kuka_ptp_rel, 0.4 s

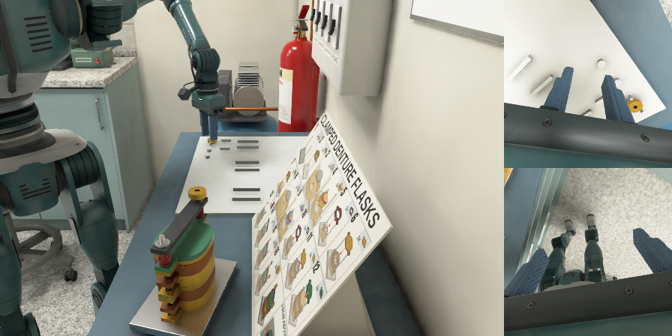R joints 119 47 -94 114 -65 97 -112, 377 -176 1225, 0 0 -100, 0 -100 0, 110. L joints 69 127 -114 133 -109 51 -85, 120 464 934, 2 -1 -100, -100 8 -2, 38. Torso joints 502. Base. Camera 1038 -150 1347, -69 58 -43, 65 76 0

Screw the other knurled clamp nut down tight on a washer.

R: PTP_REL {A1 -0.02, A2 -0.05, A3 -0.01, A4 -0.07, A5 0.00, A6 0.01, A7 -0.03}
L: PTP_REL {A1 -3.23, A2 6.48, A3 -6.76, A4 -10.83, A5 9.07, A6 -11.55, A7 -4.73}
